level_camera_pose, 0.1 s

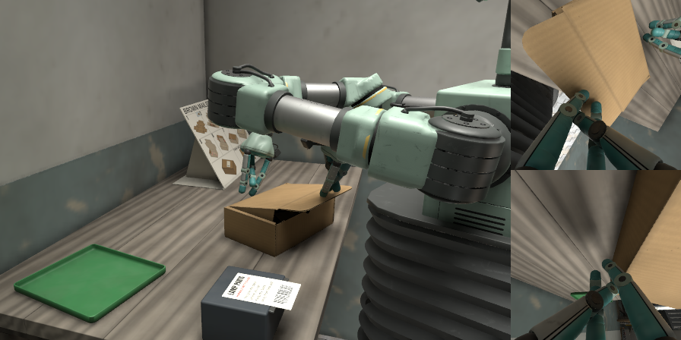R -21 378 1095, -27 91 -31, 37 -19 -91, 28, tips 0 34 130, 13 12 155, -13 7 155. L 162 313 933, -26 90 35, -69 -43 59, 31, tips 0 -34 130, 12 -14 155, -15 -8 156. Base. Camera 1286, 0 29 96, 100 0 0
R495594524473591469537481409028t500500500i500500500m500500500 L541578483474590535431457559031t500500500i500500500m500500500 B500500500

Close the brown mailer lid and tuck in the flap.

R495595524473591469538481409028m496502500 L542586482476591533431460560031i500499500m499500500
